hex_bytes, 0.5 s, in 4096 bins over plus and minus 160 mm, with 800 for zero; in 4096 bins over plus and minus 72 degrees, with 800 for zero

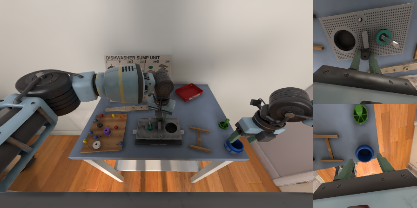R 345 406 189, 0 100 0, 100 0 -1, 68. L 22 425 313, 1 100 1, -93 0 36, 24. Base. Head 0 46. Camera 488, 0 72 69, 100 0 0

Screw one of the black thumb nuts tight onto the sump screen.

80080080080080080060D8008047FB800801BD1CE9800800800800800
